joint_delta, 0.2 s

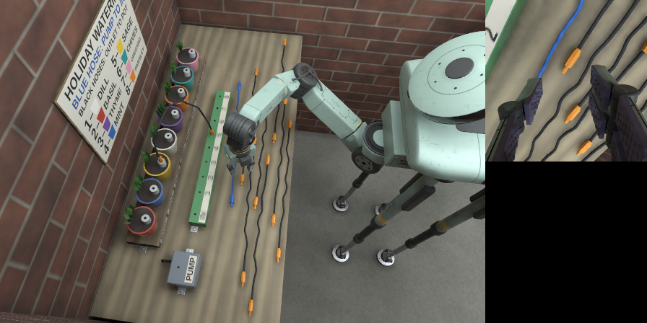R joints 35 112 -68 93 -66 109 123, 679 132 118, 0 0 -100, -83 -55 0, 46. Torso joints 489. Base. Camera 601 621 1131, 6 -45 -89, -99 -13 0

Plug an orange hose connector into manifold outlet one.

R528489499517518473581500 B500500500
